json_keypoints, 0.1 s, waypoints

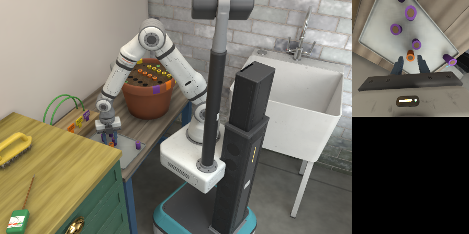R 376 304 64, 0 0 -100, -52 -86 0, 38. Base. Camera -576 920 1046, 52 -60 -61, -75 -67 1
{"arm": {"points": [375.8, 304.1, 183.9, 391.3, 329.2, 64.0, 361.4, 279.5, 63.8]}, "base": [0.0, 0.0, 0.000]}

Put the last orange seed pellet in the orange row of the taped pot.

{"arm": {"points": [375.9, 304.2, 174.9, 391.4, 329.3, 55.0, 361.5, 279.6, 54.8]}, "base": [0.0, 0.0, 0.001]}
